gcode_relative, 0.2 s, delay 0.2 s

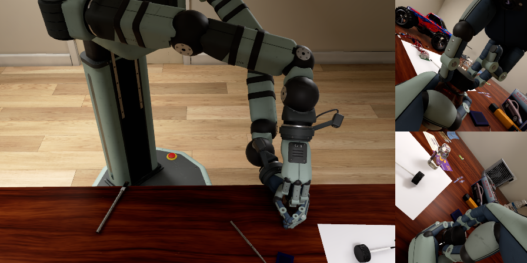R 647 -93 84, 0 0 -100, 61 -79 0, 28, tips 13 16 105, 20 56 106, 5 57 106, -8 34 55. L 664 -127 42, 43 -90 -10, -90 -43 0, 0, tips 14 -37 97, 17 -41 103, 4 -34 98, -10 -37 100. Camera 844 -570 659, -54 54 -65, 71 70 -1

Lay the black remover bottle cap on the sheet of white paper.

T1 G91 G1 X-0.3 Y-1.6 Z-0.7 A0.0 B0.1 C3.0 S10.1
T1 M100 (thumb) 0.0 2.7 -0.7
T1 M100 (index) -0.4 -1.3 -0.3
T1 M100 (middle) 0.0 -0.9 -0.2
T1 M100 (ring) 0.0 0.0 -1.4
